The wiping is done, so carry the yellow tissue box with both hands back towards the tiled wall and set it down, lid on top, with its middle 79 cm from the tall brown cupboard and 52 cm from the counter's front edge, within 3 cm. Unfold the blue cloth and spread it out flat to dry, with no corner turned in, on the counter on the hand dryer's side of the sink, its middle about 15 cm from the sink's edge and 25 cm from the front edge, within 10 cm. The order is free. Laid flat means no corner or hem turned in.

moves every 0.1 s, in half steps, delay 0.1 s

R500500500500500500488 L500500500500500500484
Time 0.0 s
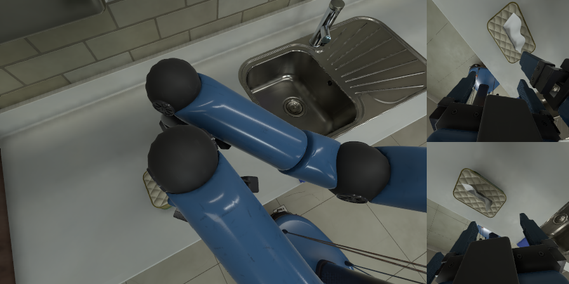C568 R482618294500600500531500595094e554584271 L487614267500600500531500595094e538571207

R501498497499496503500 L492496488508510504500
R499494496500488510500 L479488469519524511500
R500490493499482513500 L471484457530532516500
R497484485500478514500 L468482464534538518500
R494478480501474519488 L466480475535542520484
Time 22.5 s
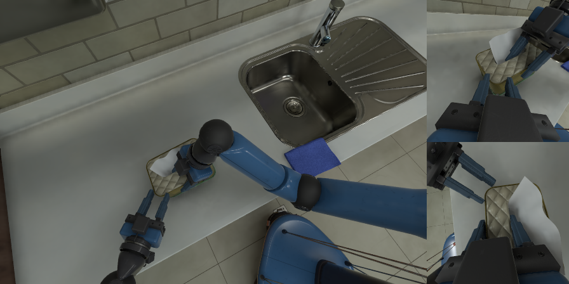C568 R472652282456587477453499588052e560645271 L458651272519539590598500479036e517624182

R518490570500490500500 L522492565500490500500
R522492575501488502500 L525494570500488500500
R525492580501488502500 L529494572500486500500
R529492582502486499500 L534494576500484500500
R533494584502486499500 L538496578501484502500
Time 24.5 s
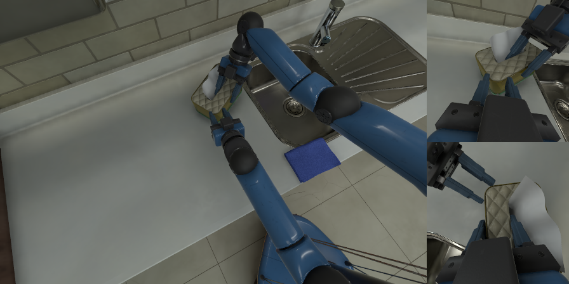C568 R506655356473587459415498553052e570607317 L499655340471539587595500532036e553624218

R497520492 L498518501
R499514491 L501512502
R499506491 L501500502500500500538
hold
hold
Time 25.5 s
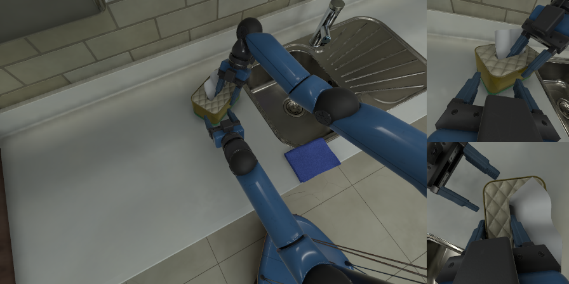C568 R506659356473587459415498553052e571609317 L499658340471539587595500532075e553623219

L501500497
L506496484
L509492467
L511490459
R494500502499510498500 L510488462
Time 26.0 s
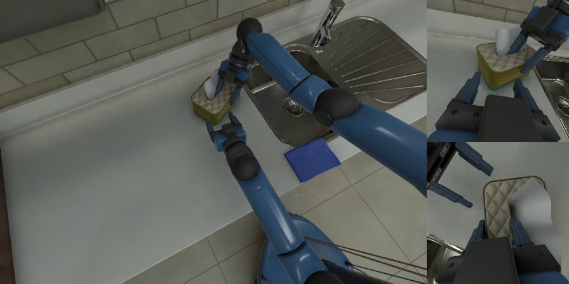C568 R506659356473587459415498553052e571609317 L501657335471539587595500532075e555632215

R483500511499524498500 L509486467
R474500522499540498500 L510482472
R465500531499554498500 L509482474
R458500538500562500500 L509484474
R456500542500566500500 L508484473
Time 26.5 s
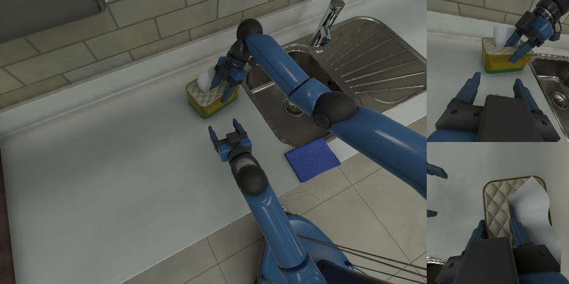C568 R499659361461587470438499578052e571611316 L503653326471539587595500532075e558644207

R454500543498566501500 L505488479
R454500543498564501500 L502494492
R460500541500556500500
R469500536500544500510 L501500502
R480500523500528500500
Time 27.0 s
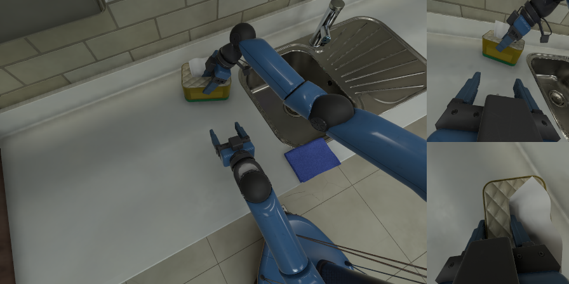C568 R487659373451587496491499600052e568611314 L504651323471539587595500532075e559647204

R492498510500512500500
hold
hold
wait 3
L500498500
R502494499e502498499 L500492500e500494500
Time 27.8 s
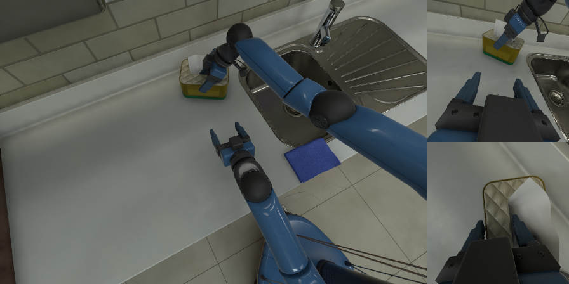C568 R485659375450587500500499600062e567607314 L505651323471539587595500532075e559647204

R502482499e502488499 L502482499e500484500
R502470499e500474500 L502470499e499472498
R499460498e500464500 L502462499e500462500
R499452498e500460500 L502454499e498458501
R500450500e500460500 L499450498e498458501
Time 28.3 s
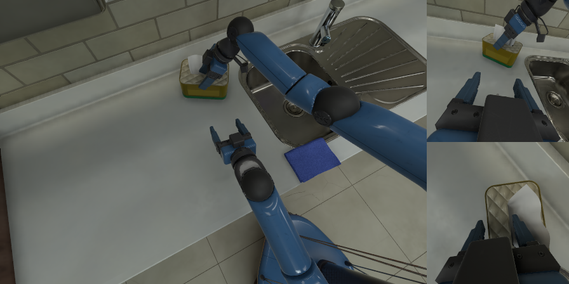C568 R485653375450587500500499600062e567602314 L505644323471539587595500532075e559641204

R500456500e500462500 L500456500e498460501
R500462500e500464500 L500462500e500462500
R502464499e500464500 L500464500e500462500
R502462499e500462500 L500460500e499460498
R500458500e500462500 L502458499e500460500
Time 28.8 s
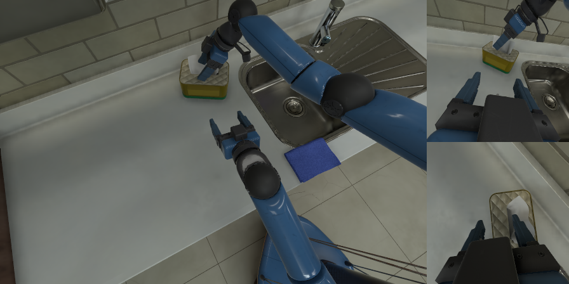C568 R485641375450587500500499600062e567591314 L504632323471539587595500532075e559630204

R500460500e500462500 L502460499e500462500
R502464499e500464500 L502464499e499462498
R502462499e500462500 L500462500e499460498
R500458500e500460500 L500460500e500460500
R500460500e500462500 L500462500e499462498
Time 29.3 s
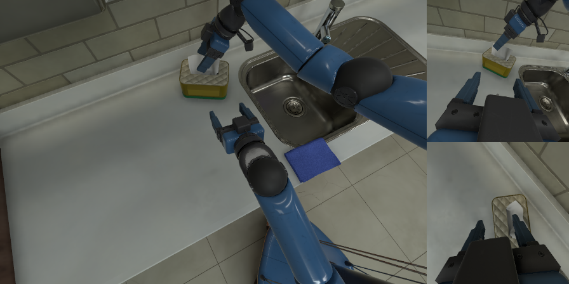C568 R485630375450587500500499600062e567581314 L505622323471539587595500532075e559619204

R500462500e500462500 L502462499e499462498
R500464500e500462500 L502462499e499462498
R500462500e500464500 L500462500e499462498
R501462497e500466500 L500462500e499462498
R500460500e500462500 L499460498e499460498
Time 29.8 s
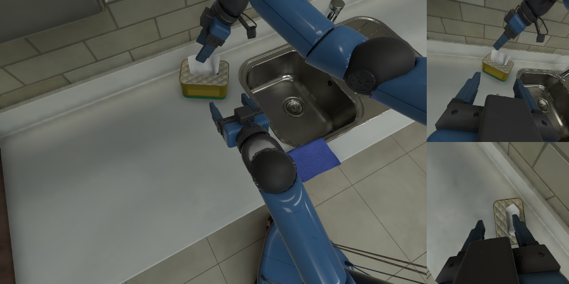C568 R485619375450587500500499600062e567570314 L505611323471539587595500532075e559609204

R500462500e500460500 L501462497e499462498
R502468499e500464500 L502468499e501464497
R502478499e500468500 L502478499e501468497
R500490500 L500490500
hold
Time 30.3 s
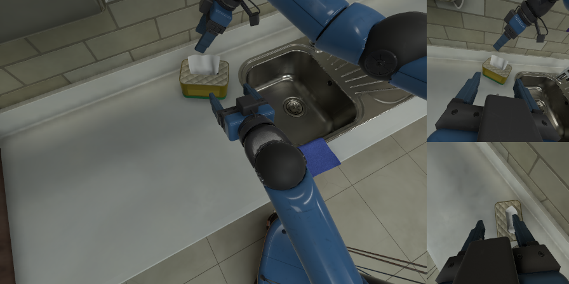C568 R485610375450587500500499600062e567559314 L505602323471539587595500532075e559598204

hold
hold
hold
R512522475499502496494 L499522477487508509493
R522548451498504489500 L494546456475514517500
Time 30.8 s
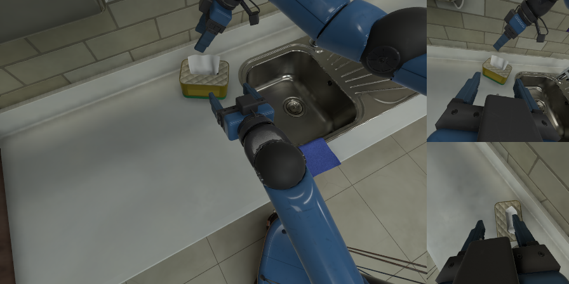C568 R485611375451587501500499600062e567564313 L504602323471540587595502531075e559599203

R526562439497504488489 L492558445470516520485
R534566429495504486500 L491564436466518525500
R545578417496504483496 L492574428460522527488
R553574411498506482500 L495574424457526526500
R562568410499506484495 L496568423461526524494
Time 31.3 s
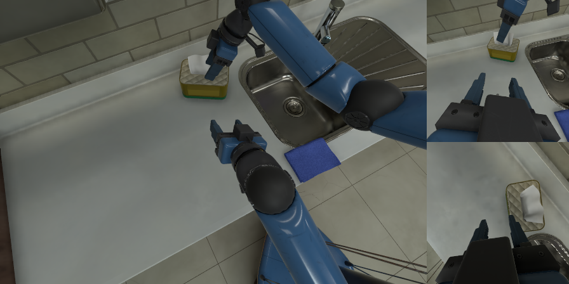C568 R494628357461592500504502600047e572588302 L503619307474559577596527511053e559605197

R569562410497506485500 L499564423463526520500
R575558411497508485497 L501560422463526517495
R579554413499508484500 L503552423466528514500
R582552414499508484500 L505550425467528512496
R584548417500508486500 L506546426469528511500
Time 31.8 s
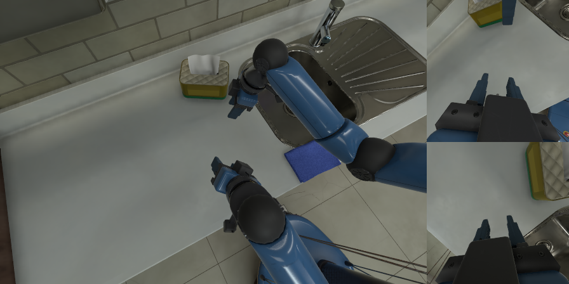C568 R513644333475597501511502599039e585611282 L503636286479578558587542474042e560610189

R588546419500508486496 L508542427470528508497
R591544420501508487500 L511538427470528506500
R594542422501508487500 L513536426472528505500
R597538422501510487500 L516534427473528503500
R598536424503510486500 L516530427475528502500
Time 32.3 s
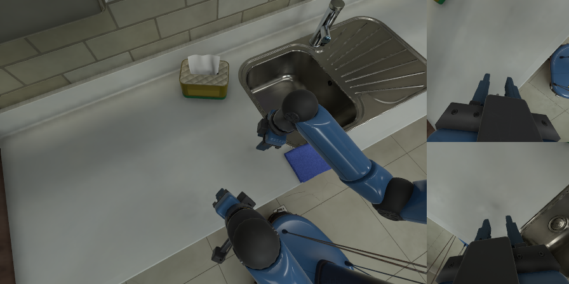C568 R538657311488599504519498598035e605624263 L505648265486591539572536441035e562615182

R601534427503510486500 L516528427476530500500
R602530429502510489500 L518528427476530497500
R603528431502510489500 L518524427476528497500
R596526435502510489500 L518524430477526498500
R558516461503506493500 L511514459486518497500
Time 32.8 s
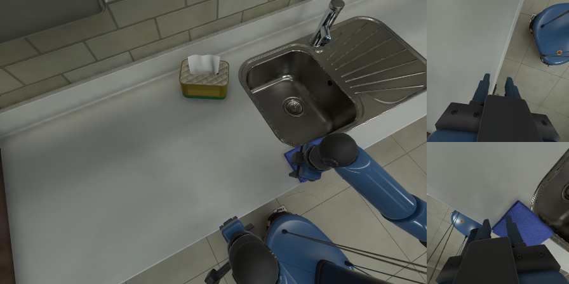C568 R569667289500600508529492595035e636627241 L510657243496598518549518415035e565619174

R518506488501502497500 L504504488494506499500
hold
hold
hold
hold
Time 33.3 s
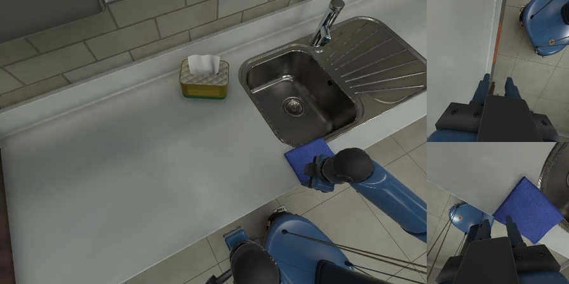C568 R573668286502600509531491595035e638626239 L511658240497599514545514412035e565619174

R493518504498500501500
R487538509496500501500
R488538508
R496526505
R500512500
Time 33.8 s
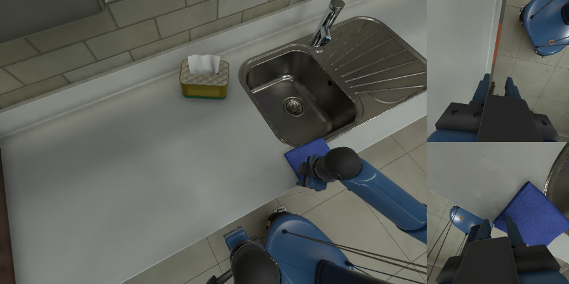C568 R572674287502600506531493595035e636627240 L512658239497599514545514412035e565619174

hold
hold
hold
R500502500
R501498502498500501491
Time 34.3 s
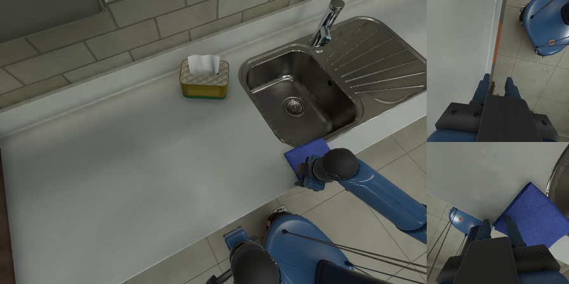C568 R571675288502600507531493595035e636627240 L512658240497599514545514412035e565619174

R502498503
R504500507500500500485
R504500509
R504498509500500500482
R504500509
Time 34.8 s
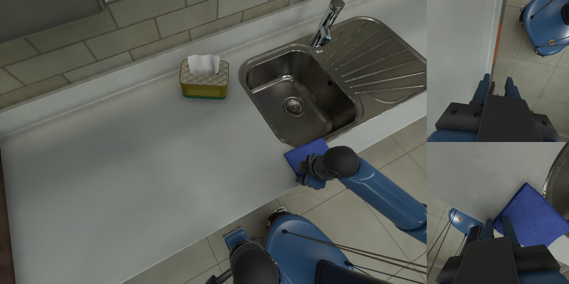C568 R572675289502600507531493595014e636627240 L511658240497599514545514412035e565619174

R504500509500500500495
R501500509
R503500508
R502500506
hold
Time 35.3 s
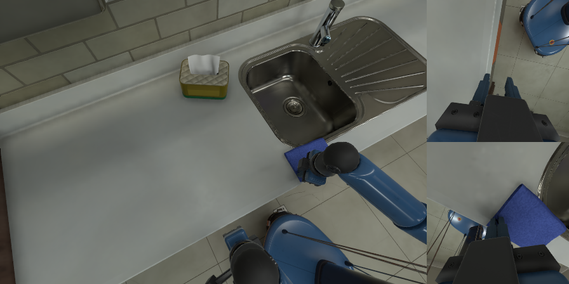C568 R573675291502600507531493595006e635627240 L511658240497599514545514412035e565619174

hold
R500500500500500500495
hold
hold
hold
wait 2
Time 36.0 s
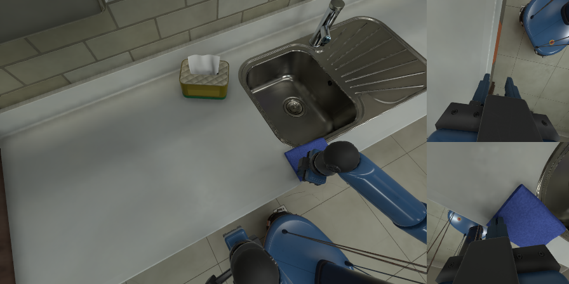C568 R573674292502600507531493595003e635627240 L511658240497599514545514412035e565619174

R500498500
R500482500
R500466500
R500474500
hold
hold
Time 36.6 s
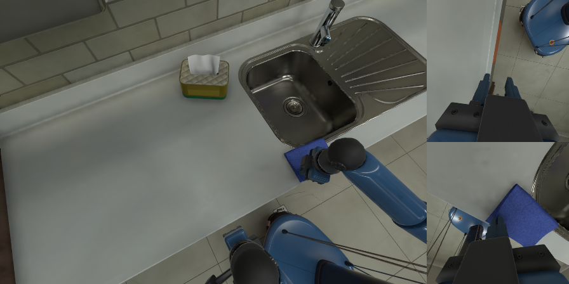C568 R573670292502600507531493595003e634627241 L511658240497599514545514412035e565619174

hold
R495478513506476508500
R486458526511450517500
R480456535516440516500
R476460540517440510500
R474466547515440504500
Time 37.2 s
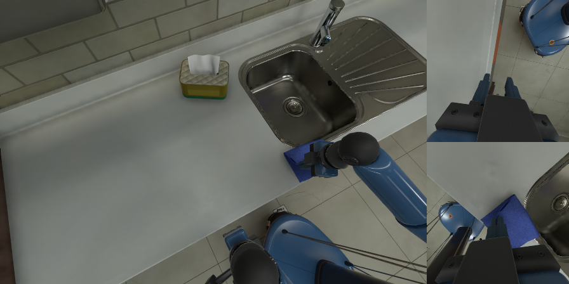C568 R570663297490599513502488599003e634627240 L511658240497599514545514412035e565619174

R470474552516438499500
R466482554515438494500
R466492554514438493500
R465504555510438491500
R463516552508438487500
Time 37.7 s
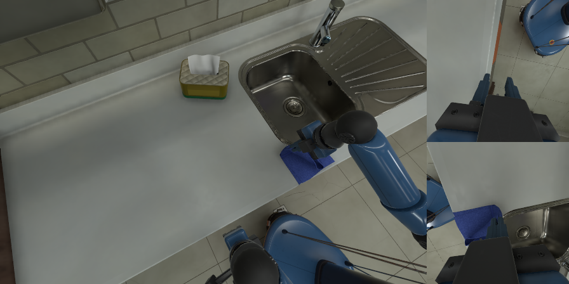C568 R561657311482597517447476581003e625628248 L511658240497599514545514412035e565619174

R458526548506438484500
R451532542504440485500
R442530529503444486500
R432526514502450489500
R428520500500458493500
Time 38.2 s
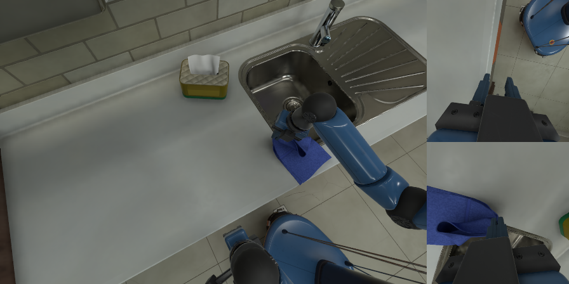C568 R548664323487598513409483537003e611626261 L511658240497599514545514412035e565619174

R427514489501466497500
R428510483502470499500
R426508480502472499500
R427506477502474499500
R429506473501476502500
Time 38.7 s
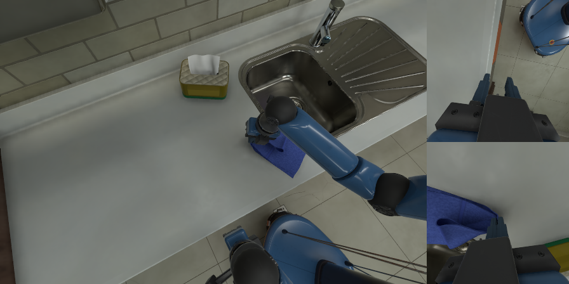C568 R528668320488599509401487504003e598622267 L511658240497599514545514412035e565619174

R429504470502478503500
R432502467503478505500
R432502464503480505500
R434502463503482505500
R437502463504484507500
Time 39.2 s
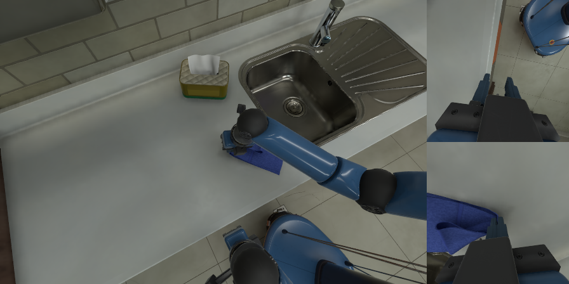C568 R508670312484598509403486483003e588617268 L511658240497599514545514412035e565619174

R439504464503486508500
R445504465502488506500
R446502466503488508500
R447504464503490508500
R450504466502490506500
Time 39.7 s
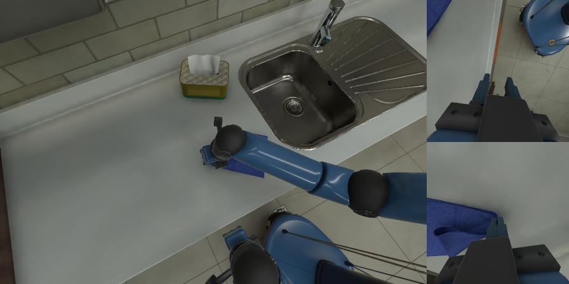C568 R490671301476597509407480469003e578613266 L511658240497599514545514412035e565619174

R471502479
hold
hold
hold
hold
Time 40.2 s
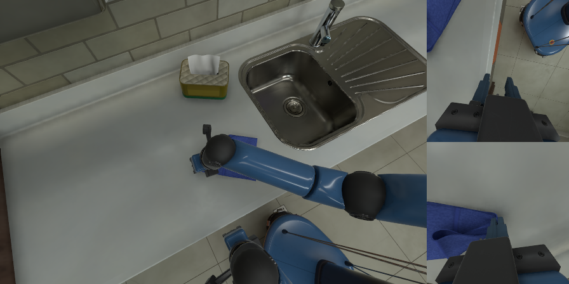C568 R485672297474596509409479466003e575611265 L511658240497599514545514412035e565619174

hold
hold
hold
R501500502501500502515
R501498502501500502518
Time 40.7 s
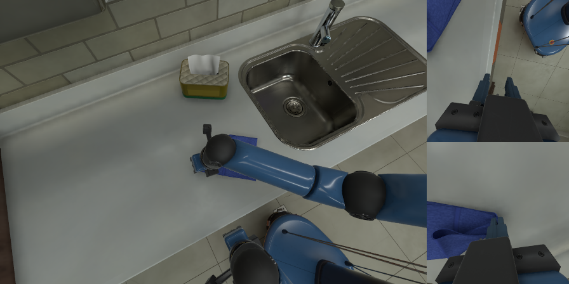C568 R485672297474596509409479466003e575611265 L511658240497599514545514412035e565619174

R499474498
R501448494499504498516
R520446491496520498500
R542458486492536496503
R558474482489548495500
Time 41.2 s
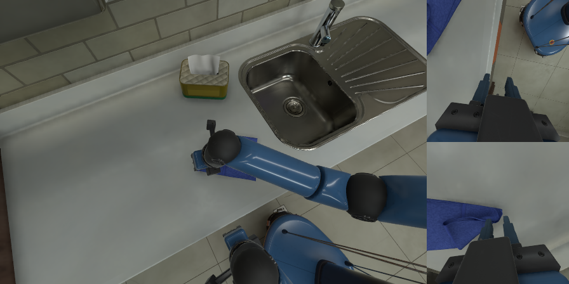C568 R489661295477597510404479480028e578614263 L511658240497599514545514412035e565619174

R565484482488556493503
R568492483490558492500
R569496485490556492500
R575504486488556493500
R577512489488556493503
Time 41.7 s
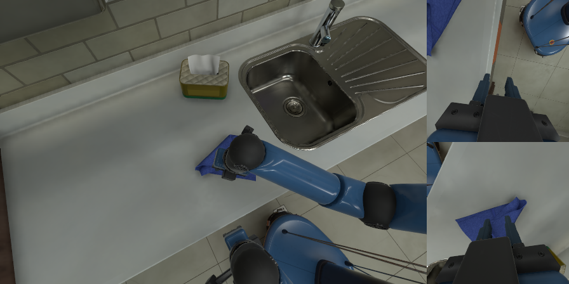C568 R506659291486599510405484528031e587619260 L511658240497599514545514412035e565619174

R581522491488556493500
R583530495488556493500
R584536496490554492500
R578536498490550492500
R547524498494530494500
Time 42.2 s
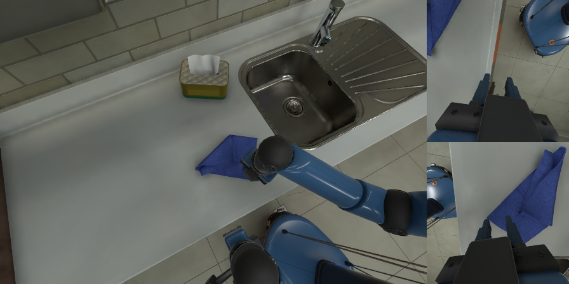C568 R529666289496600504432494573034e601624257 L511658240497599514545514412035e565619174

R514508500
R500500500500500500500
hold
R500504500
R498520501
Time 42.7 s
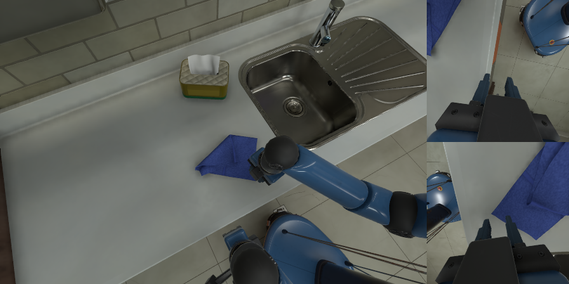C568 R532669289497600503439496579034e606625256 L511658240497599514545514412035e565619174

R499536503
R499534503
R498524501
R499512498
hold
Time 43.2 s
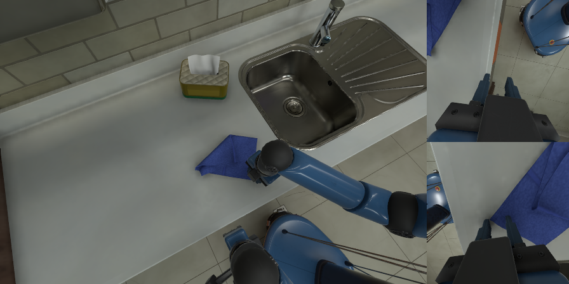C568 R532676290498600503439497579034e606626256 L511658240497599514545514412035e565619174

hold
R500502500
R500502500500500500492
R498502504
R494502506500500500490
R496502508499500498490
R496502508499500498490
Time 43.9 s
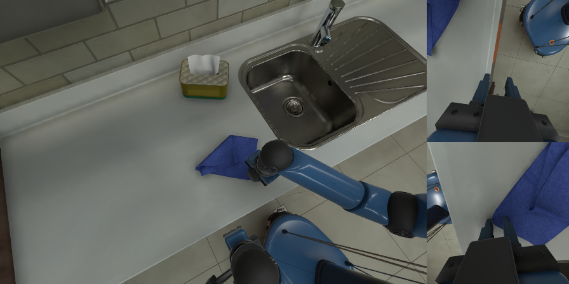C568 R531676291497600503439496579024e605625256 L511658240497599514545514412035e565619174

R494502509
R494502509500500500494
R494502509
R496502508
hold
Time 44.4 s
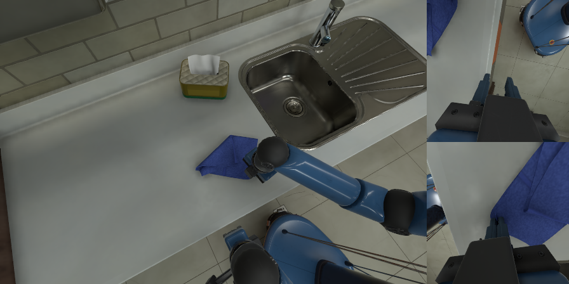C568 R530676293497600503439496579005e603625258 L511658240497599514545514412035e565619174

hold
R500502500500500500495
hold
R500498500
R500482500
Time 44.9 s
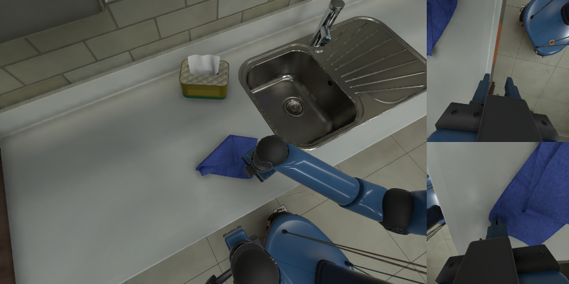C568 R529676293497600503439496579002e603625258 L511658240497599514545514412035e565619174

R500468500
R500474500
hold
hold
hold
